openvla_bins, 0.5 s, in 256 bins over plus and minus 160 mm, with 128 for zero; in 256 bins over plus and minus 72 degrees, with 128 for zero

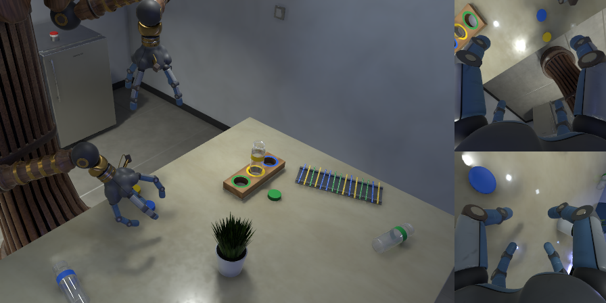R -267 190 1436, 58 63 51, 46 27 -85, 103, tips 0 -61 179, 62 0 179, 0 62 179, -61 0 179. L -262 -209 1507, -6 81 58, -47 49 -73, 195, tips 0 110 179, 110 0 179, 0 -110 179, -110 0 179. Base. Camera 1123, 6 -81 -58

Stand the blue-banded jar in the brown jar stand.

48 175 64 109 82 130 135 128 128 128 128 128 128 128 128 128 128 128 128 128 128 128 128 128 128 255 128 128 128 128 128 128 128 128 128 128 128 128 128 128 128
